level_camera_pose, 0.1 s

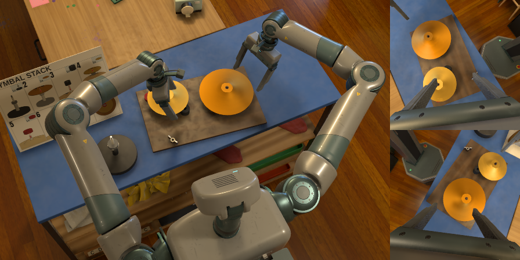R 231 1562 1027, -24 96 -15, -66 -5 75, 111. L -43 1564 917, 27 96 5, 6 4 -100, 111. Base. Camera 1719, 2 89 46, 100 -2 0
R558890507476596485434495575111 L489891479527596505506504400111 B500500500

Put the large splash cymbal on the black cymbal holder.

R565898515471595486451498587111 L502899490530595510527502404111
